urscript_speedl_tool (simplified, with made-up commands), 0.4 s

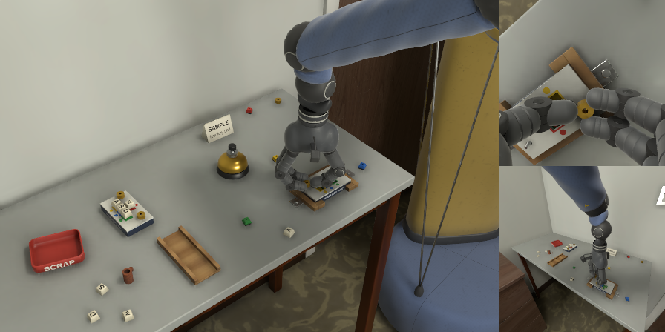R 127 896 1013, 0 100 0, -100 0 5, 5, tips 0 -16 159, 15 14 160, -15 10 160. Camera 919, 0 64 77, 100 0 0

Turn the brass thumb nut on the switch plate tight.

speedl(in_tool([0.007, 0.002, 0.001, -0.01, 0.00, 1.79]), a=5)
rq_move(255)
set_thumb([0.000, 0.005, -0.003])
set_index([0.000, -0.005, -0.003])
set_middle([0.000, -0.004, -0.003])
